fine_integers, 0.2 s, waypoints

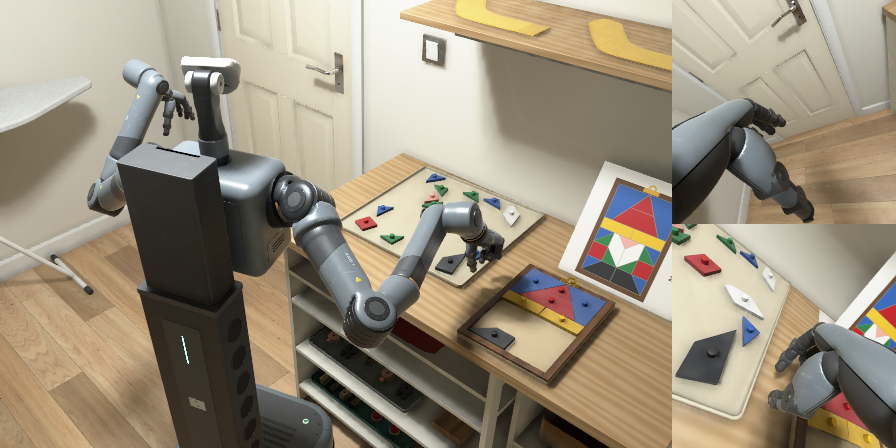R 329 -555 70, -1 0 -100, 90 -44 -1, 14, tips 17 25 124, 25 67 125, 6 44 75, -13 40 67. L 450 426 228, 0 0 -100, -100 0 0, 96, tips 17 13 122, 29 -106 123, 6 -107 125, -18 -107 121. Base. Camera -999 -796 1105, 74 36 -57, 42 -91 -3
32880,-55502,6980,-26638,-16546,48,1394,1682,2502,12365,2536,6736,12512,560,4356,7457,-1310,4013,6654,45037,42608,22820,-22213,22213,1,9600,1685,1264,12196,2906,-10598,12349,560,-10691,12459,-1799,-10702,12099,0,0,0

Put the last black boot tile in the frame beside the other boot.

35496,-51591,6784,-23680,-20563,-79,1404,1691,2537,12366,2576,6703,12511,560,4353,7428,-1312,4013,6664,45056,42614,22801,-22211,22214,9,9600,1685,1264,12196,2906,-10598,12349,560,-10691,12459,-1799,-10702,12099,1,-4,0
